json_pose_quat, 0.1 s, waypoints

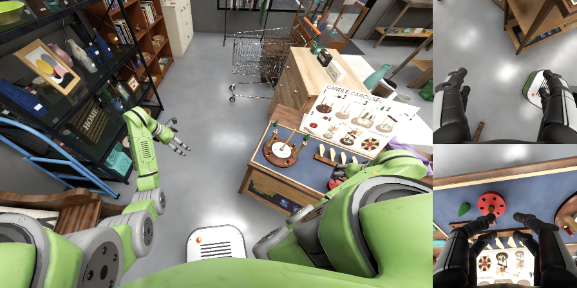R 292 -592 122, 22 -19 -96, 66 75 0, 30, tips 18 -23 147, 18 23 147, -18 23 147, -18 -23 147. L 560 142 128, 19 -42 -89, -88 -47 3, 126, tips 18 74 147, 18 -74 147, -18 -74 147, -18 74 147. Base. Camera 105 -8 739, 57 -6 -82, -10 -100 0
{"right": {"position": [0.292, -0.592, 0.122], "rotation": [0.136, 0.350, 0.926, -0.049], "gripper": 0.030, "thumb": [0.018, -0.023, 0.147], "index": [0.018, 0.023, 0.147], "middle": [-0.018, 0.023, 0.147], "ring": [-0.018, -0.023, 0.147]}, "left": {"position": [0.560, 0.142, 0.128], "rotation": [0.134, 0.836, -0.495, 0.194], "gripper": 0.126, "thumb": [0.018, 0.074, 0.147], "index": [0.018, -0.074, 0.147], "middle": [-0.018, -0.074, 0.147], "ring": [-0.018, 0.074, 0.147]}, "base": [0.000, 0.000, 0.000]}

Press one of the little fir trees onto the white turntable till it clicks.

{"right": {"position": [0.228, -0.656, 0.114], "rotation": [0.077, 0.378, 0.922, -0.033], "ring": [-0.018, -0.023, 0.146]}, "left": {"position": [0.560, 0.143, 0.128]}, "base": [0.000, 0.000, 0.001]}
